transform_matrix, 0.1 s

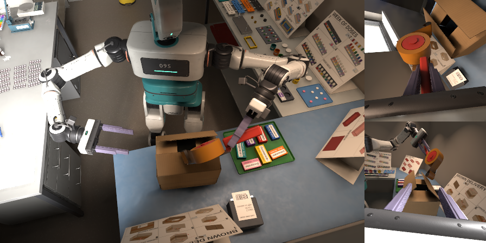R 471 -104 305, -1 99 -14, 100 1 0, 76. L 476 280 378, 63 -44 -65, -62 22 -75, 22. Base. Camera 858 155 1086, -54 -7 -84, -10 99 -1
right matrix: 0.000 1.000 -0.009 0.471 0.141 0.008 0.990 -0.104 0.990 -0.001 -0.141 0.305; gripper: 0.076
left matrix: -0.466 -0.623 0.628 0.476 -0.874 0.215 -0.435 0.280 0.136 -0.752 -0.645 0.378; gripper: 0.022
base: 0.000 0.000 0.000

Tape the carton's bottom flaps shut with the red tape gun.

right matrix: 0.000 1.000 -0.009 0.471 0.140 0.009 0.990 -0.105 0.990 -0.001 -0.140 0.306
left matrix: -0.589 -0.527 0.612 0.476 -0.808 0.379 -0.451 0.222 0.005 -0.761 -0.649 0.409; gripper: 0.000
